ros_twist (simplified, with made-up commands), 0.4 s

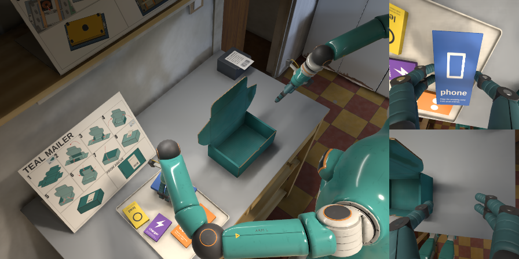R 461 -237 983, 35 17 -92, 2 -98 -18, 79, tips 0 -49 145, 12 47 147, -12 47 147. L 553 327 896, 0 0 -100, 21 -98 0, 69, tips 0 45 146, 12 -41 147, -12 -41 147. Base. Camera 107 712 2008, 40 -45 -80, -76 -65 -1

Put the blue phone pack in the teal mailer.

right_twist: {linear: {x: 0.000, y: 0.000, z: 0.000}, angular: {x: 0.00, y: 0.00, z: 0.00}}
right_gripper: {position: 0.080}
right_thumb: {thumb_x: 0.000, thumb_y: 0.000, thumb_z: 0.000}
right_index: {index_x: 0.000, index_y: 0.000, index_z: 0.000}
right_middle: {middle_x: 0.000, middle_y: 0.000, middle_z: 0.000}
left_twist: {linear: {x: -0.044, y: -0.077, z: 0.154}, angular: {x: 0.00, y: 0.00, z: 0.33}}
left_gripper: {position: 0.054}
left_thumb: {thumb_x: 0.000, thumb_y: 0.000, thumb_z: 0.000}
left_index: {index_x: 0.000, index_y: 0.000, index_z: 0.000}
left_middle: {middle_x: 0.000, middle_y: 0.000, middle_z: 0.000}
cmd_vel: {linear: {x: 0.000, y: 0.000}, angular: {z: 0.000}}
